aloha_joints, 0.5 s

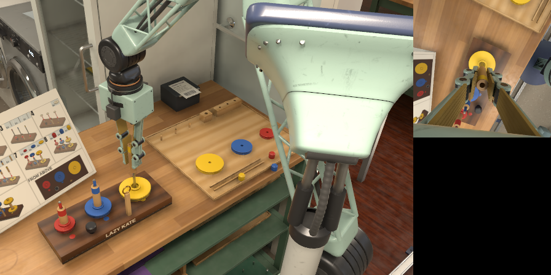R joints -12 20 118 0 43 86, 626 128 173, -1 0 -100, -96 -27 1, 20. Torso joints 22. Base. Camera -236 603 1012, 59 -52 -62, -64 -77 4
[-0.211, 0.342, 2.054, 0.001, 0.754, 1.508, 0.11, 0.022, 0.000, 0.000, 0.000]

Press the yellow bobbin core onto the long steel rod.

[-0.211, 0.407, 2.112, 0.000, 0.625, 1.509, 0.00, 0.022, 0.000, 0.000, 0.000]
